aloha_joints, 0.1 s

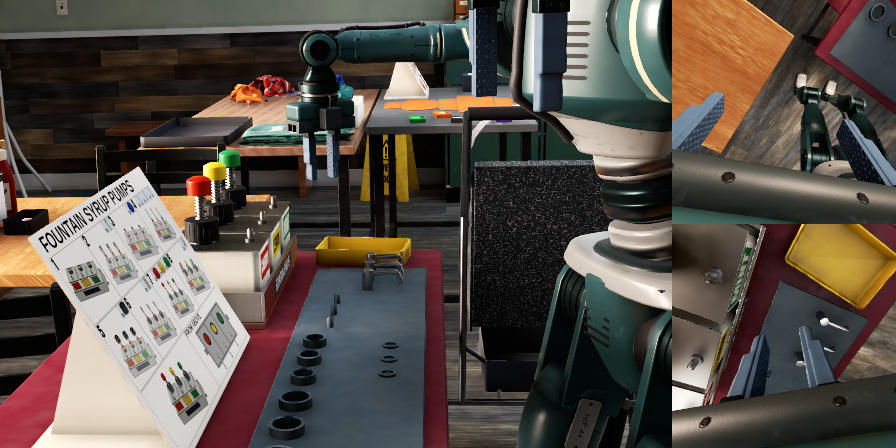R joints 116 114 -116 102 79 -90 65, 248 -591 180, 0 -1 -100, -96 -27 0, 31. L joints -3 114 25 120 121 -95 38, 321 340 409, 0 0 -100, 0 -100 0, 110. Torso joints 479. Base. Camera 679 1116 499, -25 -94 -23, -96 26 -3
[-0.056, 1.984, 0.443, 2.100, 2.119, -1.663, 0.662, 1.00, 2.017, 1.986, -2.027, 1.776, 1.385, -1.563, 1.132, 0.28, 0.479, 0.000, 0.000, 0.000]

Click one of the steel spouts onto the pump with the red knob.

[-0.056, 1.985, 0.444, 2.100, 2.119, -1.663, 0.662, 1.00, 1.976, 2.028, -2.044, 1.819, 1.372, -1.519, 0.973, 0.28, 0.479, 0.000, 0.000, 0.000]
